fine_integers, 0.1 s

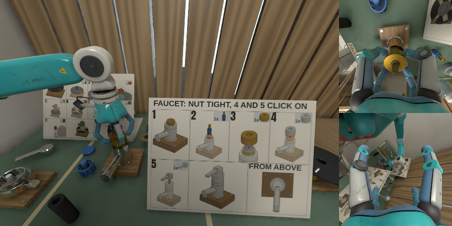R 322 -104 560, -23 87 -43, 93 33 18, 126, tips 0 -73 123, 72 0 123, 0 72 123, -72 0 123. L 376 276 136, 0 0 -100, 55 84 0, 49, tips 0 31 122, 29 0 123, 0 -31 123, -31 0 122. Base. Camera 161 30 396, 81 28 -52, 33 -94 0
32151,-10442,55984,-11339,-18257,-9350,12610,0,-7254,12323,7237,0,12328,0,7236,12329,-7237,0,12328,37570,27587,13609,8996,30074,41,4867,0,3073,12239,2943,0,12260,0,-3135,12322,-3145,0,12230,0,0,0

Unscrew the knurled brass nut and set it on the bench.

32153,-10452,55981,-11337,-18262,-9353,12610,0,-7253,12323,7235,0,12329,0,7235,12329,-7235,0,12329,37583,27459,13578,15769,27144,25,4779,0,2958,12240,2755,0,12293,0,-3103,12322,-3051,0,12230,-2,1,0
